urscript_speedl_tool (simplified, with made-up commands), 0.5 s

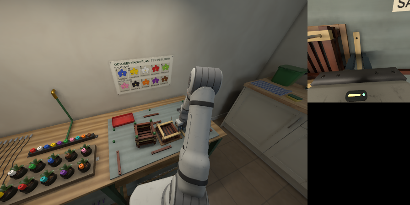R 225 699 533, 0 100 1, 93 0 38, 22. Camera 726, 0 62 79, 100 0 0

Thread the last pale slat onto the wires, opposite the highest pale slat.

speedl(in_tool([0.001, 0.000, 0.001, 0.00, 0.00, 0.00]), a=5)
rq_move(255)
